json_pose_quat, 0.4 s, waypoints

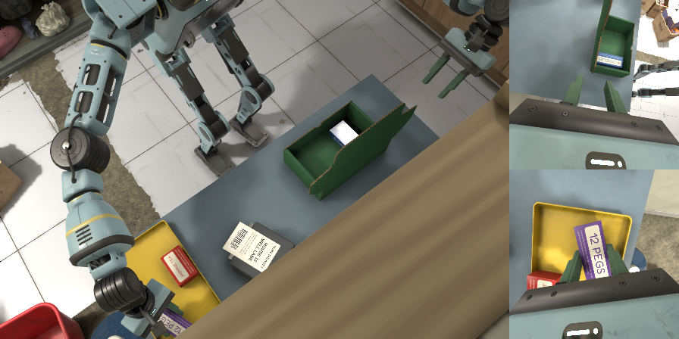R 603 -630 809, 36 9 -93, 25 -97 0, 44. L 675 163 1002, -9 -63 -77, -99 12 2, 39. Base. Camera 862 -525 1914, -33 25 -91, 69 72 -6
{"right": {"position": [0.603, -0.630, 0.809], "rotation": [0.023, -0.974, -0.123, -0.188], "gripper": 0.044}, "left": {"position": [0.675, 0.163, 1.002], "rotation": [0.261, 0.625, -0.702, 0.219], "gripper": 0.039}, "base": [0.000, 0.000, 0.000]}

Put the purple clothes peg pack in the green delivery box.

{"right": {"position": [0.586, -0.588, 0.899], "gripper": 0.038}, "left": {"position": [0.675, 0.164, 1.003]}}
